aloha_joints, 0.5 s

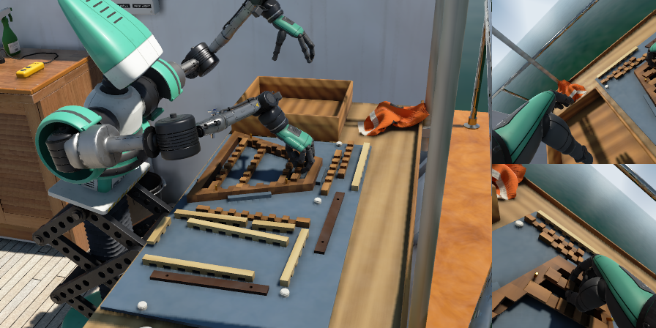R joints 114 1 -100 79 67 -71 84, 568 148 893, -2 8 -100, 100 3 -2, 0, tips 15 33 124, 22 62 125, 6 34 76, -13 62 121, -19 33 63. L joints 57 83 0 99 84 -98 9, 462 473 1101, 0 0 -100, -100 0 0, 96, tips 15 12 123, 21 -106 124, 4 -106 125, -12 -107 122, -28 -104 102. Torso joints 165. Base. Camera 918 -1235 1677, -31 82 -48, 95 32 -6
[0.990, 1.440, 0.005, 1.730, 1.462, -1.712, 0.161, 1.00, 0.015, 0.012, 0.123, 0.021, -0.106, 0.124, 0.004, -0.106, 0.125, -0.012, -0.107, 0.122, -0.028, -0.104, 0.102, 1.992, 0.015, -1.746, 1.378, 1.178, -1.243, 1.474, 0.00, 0.015, 0.033, 0.124, 0.022, 0.062, 0.125, 0.006, 0.034, 0.076, -0.013, 0.062, 0.121, -0.019, 0.033, 0.063, 0.165, 0.000, 0.000, 0.000]

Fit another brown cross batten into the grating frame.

[0.997, 1.438, -0.001, 1.729, 1.460, -1.712, 0.160, 1.00, 0.015, 0.012, 0.123, 0.021, -0.106, 0.124, 0.004, -0.106, 0.125, -0.012, -0.107, 0.122, -0.028, -0.104, 0.102, 1.991, 0.014, -1.746, 1.376, 1.178, -1.243, 1.472, 0.10, 0.015, 0.029, 0.125, 0.022, 0.071, 0.125, 0.006, 0.034, 0.076, -0.013, 0.073, 0.122, -0.019, 0.033, 0.063, 0.165, 0.000, 0.000, 0.000]
